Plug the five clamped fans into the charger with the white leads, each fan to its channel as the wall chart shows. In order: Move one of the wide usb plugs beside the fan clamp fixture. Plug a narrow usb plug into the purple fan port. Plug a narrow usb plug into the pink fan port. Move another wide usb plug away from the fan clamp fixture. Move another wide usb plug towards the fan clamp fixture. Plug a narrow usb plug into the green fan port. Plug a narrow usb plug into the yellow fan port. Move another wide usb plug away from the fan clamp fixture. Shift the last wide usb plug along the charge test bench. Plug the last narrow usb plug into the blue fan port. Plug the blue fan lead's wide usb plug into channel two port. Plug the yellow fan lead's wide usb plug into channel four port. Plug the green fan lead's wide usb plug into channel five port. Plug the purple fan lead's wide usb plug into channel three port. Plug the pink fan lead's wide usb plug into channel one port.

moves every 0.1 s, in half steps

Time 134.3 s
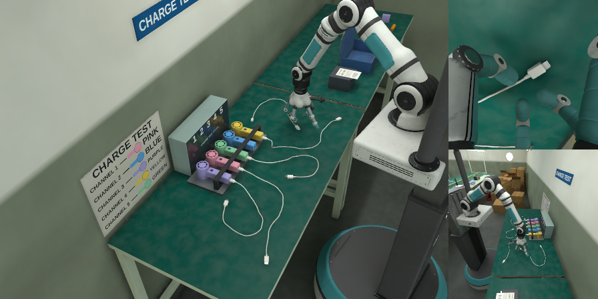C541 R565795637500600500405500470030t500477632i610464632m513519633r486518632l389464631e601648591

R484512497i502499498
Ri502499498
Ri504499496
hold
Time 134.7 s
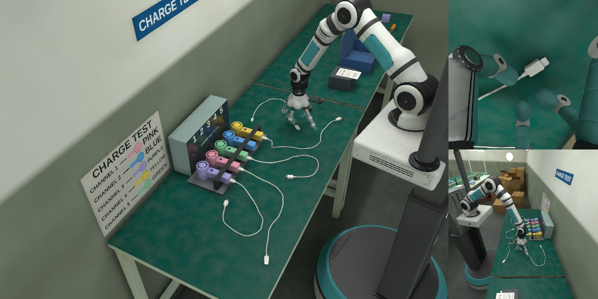C541 R564796636500600500404500471030t500477632i611464631m513519633r486518632l389464631e599649591

hold
hold
R502518488500498500500
R501534477
R500538479500498500500
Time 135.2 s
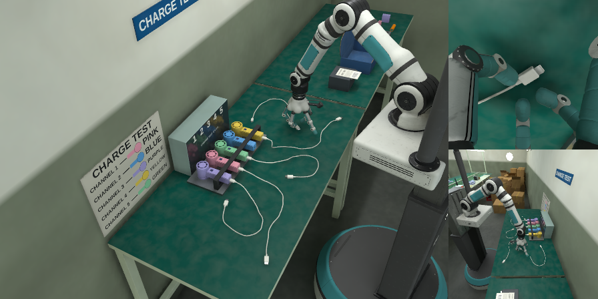C541 R564801633500600500405500470030t500477632i611464631m513519633r486518632l389464631e598651592

R502530488
R502524492
R501520496
hold
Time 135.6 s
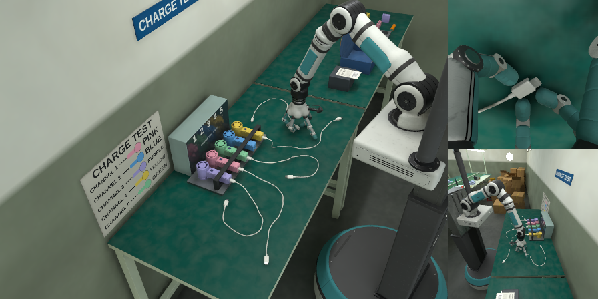C541 R564807632500600499405500469029t500477632i611464631m513519632r486518632l389464631e596655593

R502504501
R502500501
Rt500503500i502499498m498497500r502498500l499499498
Rt500504500m497496500r503497500
Rt500504500r503497500
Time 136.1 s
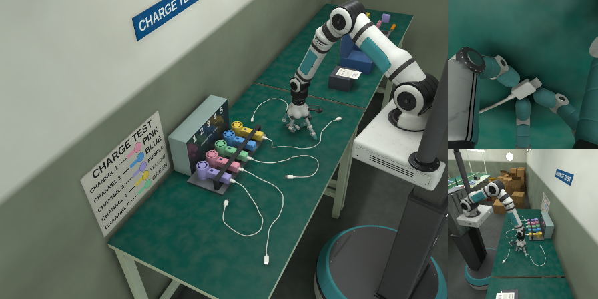C541 R564807632500600500405500469023t500480632i611464631m511516632r488516632l391464632e596655593

Rt500504500m497496500r503497500
Rt500504500m497496500r503496500
Rt500504501
Rt500499500r502496500
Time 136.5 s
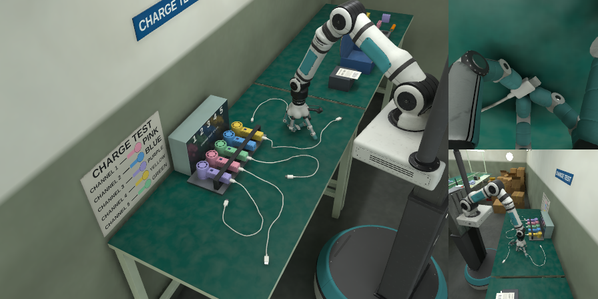C541 R564806632500600500405500469016t500484633i611464631m509513633r491513633l391464633e596655593

Rt500501499m499499499r500499499l497499497
Rt500503497i498500501m498497497r501498497l499500499
Ri495501504m499498498r501499498l502501502
R503498499i494502505r501498499l504502503
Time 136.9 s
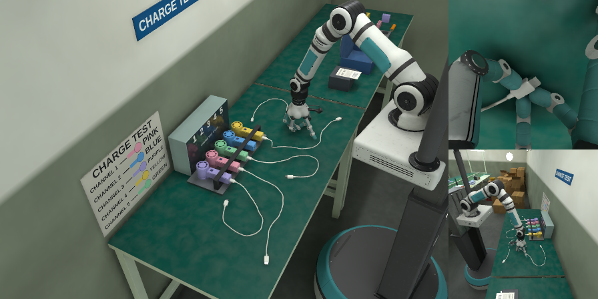C541 R564806632500600500405500469015t500484632i608465634m509513632r491513632l392465634e596655593

R503492499t500503499i495502504l505502504
R500488500
R500482500i497501502l506502505
R503476499m499497498l506502504
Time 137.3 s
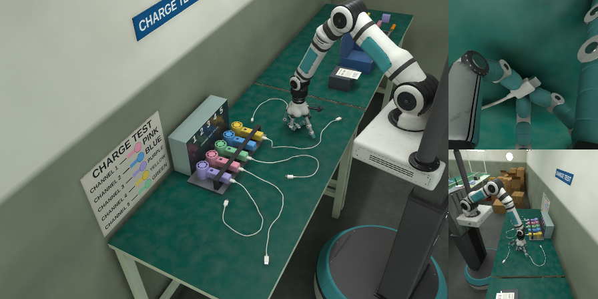C541 R564804632500600500405500469015t500484632i599468640m509513632r491513632l397467638e596654592

R503468499l504501503
R503474499l501500500
R502486501i504499497l501500501
R502496501500498500500
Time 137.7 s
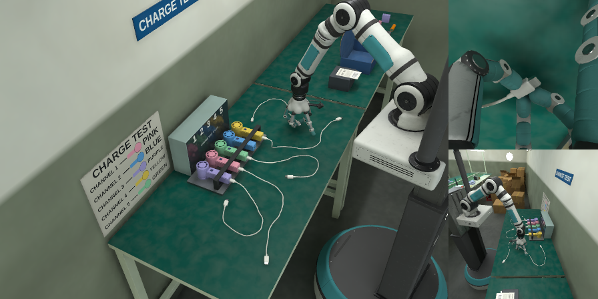C541 R564800632500600500405500469015t500484632i598468641m509513632r491513632l400467640e598650591

hold
Rl498499499
R501486498t500505497m498495497r502496497l497499498
R503464499500502500500t500506496i504499497m497494496r503494496l498499498
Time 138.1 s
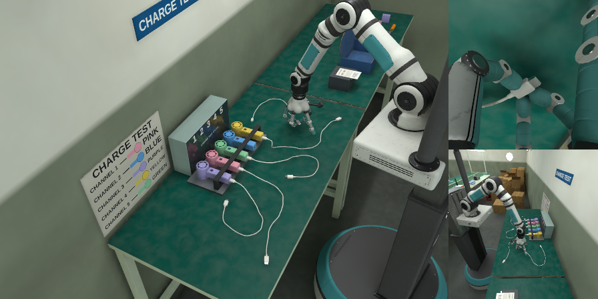C541 R564798632500600500405500469015t500484632i598468641m509513632r491513632l400467640e598649590

R506456489500518500500i503499498l499500499
R509466471500546500500t500507496m497493496
R509484457500570500500i502499498l504502502
R512494449500582500500m498493496l505502503
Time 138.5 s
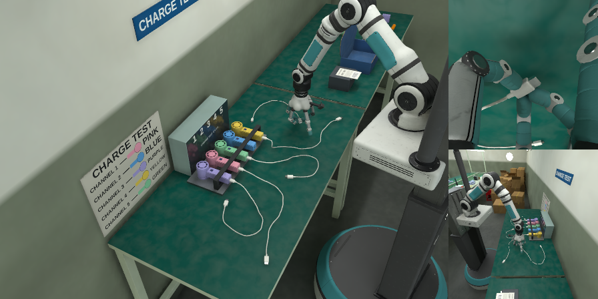C541 R565792626500600500400500506014t500484632i598468641m508512633r492513632l402468640e600643586

R514500448500586500500t500507495l506502503
R515500446500586500500m498493495l506502503
R514502448497584501500
R514504450497580501500l505501502
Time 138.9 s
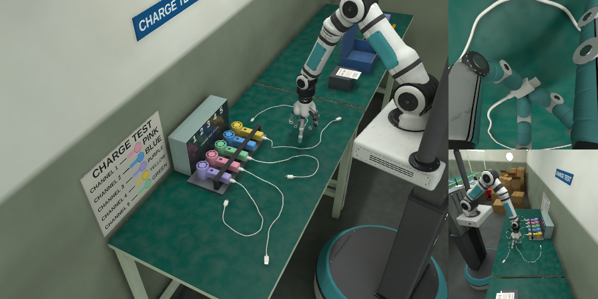C541 R568793615500600500423500564014t500485632i595469643m508512632r492513632l408470644e600639581

R510512461500564500500
R508524475500540500500
R506536489498520499500
R503540497
